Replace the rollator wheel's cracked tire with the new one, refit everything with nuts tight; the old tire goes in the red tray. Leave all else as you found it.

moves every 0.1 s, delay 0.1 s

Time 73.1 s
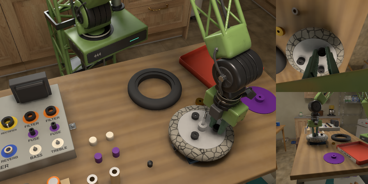C547 R559681377500600500572500431022e511539446

R500500500500460500500
R500500500500460500500
R500500500500460500500
R500500500500460500500
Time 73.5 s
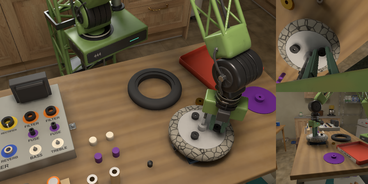C547 R559681377500600500599500484022e511539446

R500500500500460500500
R500500500500460500500
R500500500500460500500
R500500500500460500500
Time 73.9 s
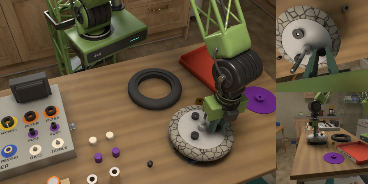C547 R558681377500600500590500543022e511539446

R500500500500460500500
R500500500500460500500
R500500500500460500500
R501500500500460500500
